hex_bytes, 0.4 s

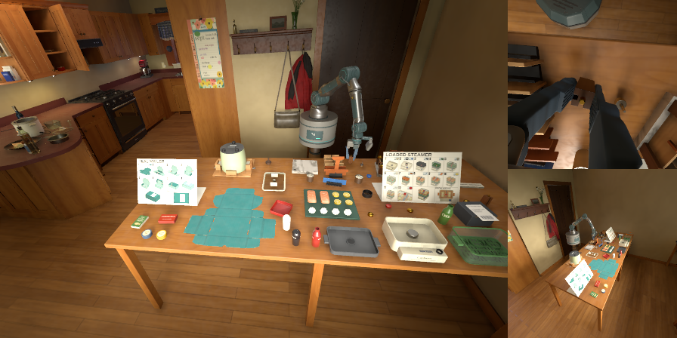R 703 897 1454, 0 100 -1, 94 0 -34, 27. Base. Camera 1730, -4 55 84, 100 7 0

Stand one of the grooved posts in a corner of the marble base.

7C96ED4E8800800800FFF800800800
